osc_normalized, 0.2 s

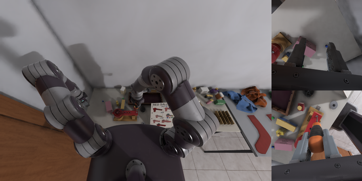R 325 -9 1078, 1 0 -100, -80 -60 0, 29. L 362 422 1017, -1 -1 -100, 74 68 -1, 46. Base. Head 0 56. Camera 13 2 1729, 56 0 -83, 0 -100 0

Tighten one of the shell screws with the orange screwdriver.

[0.006, 0.001, -0.019, -0.002, 0.001, 0.364, 0.63, 0.000, 0.000, 0.000, 0.000, 0.000, 0.000, 0.02, 0.000, 0.000, 0.000, 0.000, 0.000]
